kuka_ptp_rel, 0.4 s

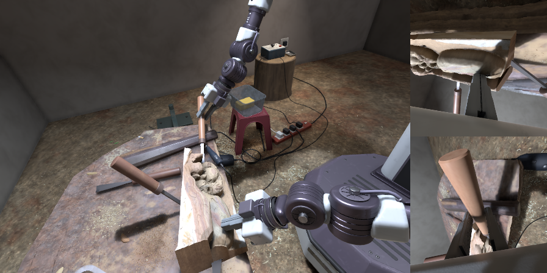R joints 2 84 -65 93 12 -19 -2, 374 -587 101, 61 -18 -77, -78 5 -63, 26. L joints 22 -2 -57 66 -1 -31 22, 533 -172 57, 58 -51 -63, 66 75 0, 0. Torso joints 411. Camera 654 78 588, -31 -71 -63, -88 47 -11

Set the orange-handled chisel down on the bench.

R: PTP_REL {A1 -1.66, A2 3.39, A3 -0.87, A4 0.40, A5 1.89, A6 1.96, A7 2.01}
R: GRIP(0.0)
L: PTP_REL {A1 -0.02, A2 0.03, A3 0.01, A4 0.05, A5 0.02, A6 -0.02, A7 0.00}
